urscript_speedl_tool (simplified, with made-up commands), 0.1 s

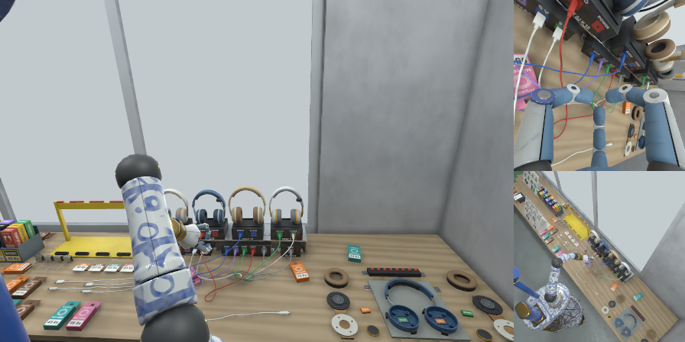R -224 616 916, 46 68 58, 88 -43 -20, 21, tips 0 -18 132, 16 9 133, -16 9 132. Base. Camera 784, -1 33 94, 100 4 0

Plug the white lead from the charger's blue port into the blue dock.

speedl(in_tool([-0.127, 0.231, 0.015, -0.41, -0.69, 0.83]), a=5)
rq_move(217)
set_thumb([0.000, 0.000, 0.000])
set_index([0.000, 0.000, 0.000])
set_middle([0.000, 0.000, 0.000])
set_base([0.000, 0.000, 0.00])
